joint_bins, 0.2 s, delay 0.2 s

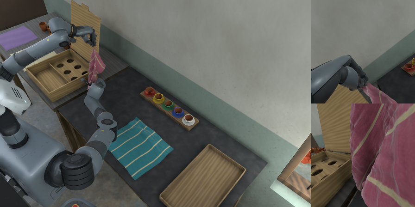R joints 70 -3 -79 45 29 -26 111, 669 283 841, 2 70 -71, 100 -3 0, 0, tips 7 47 120, 23 37 119, 6 58 129, -13 49 121. L joints 63 68 -36 101 65 -65 31, 700 234 1156, 29 -7 -96, -93 24 -30, 0, tips 14 -40 124, 23 -47 124, 6 -48 125, -13 -47 121. Torso joints 599. Base. Camera -136 -661 1945, 59 35 -73, 52 -85 0

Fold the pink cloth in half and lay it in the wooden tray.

130 127 122 126 128 130 135 0 128 128 128 128 128 128 128 128 128 128 128 128 127 128 128 129 128 128 128 0 128 128 128 128 128 128 128 128 128 128 128 128 129 128 128 128
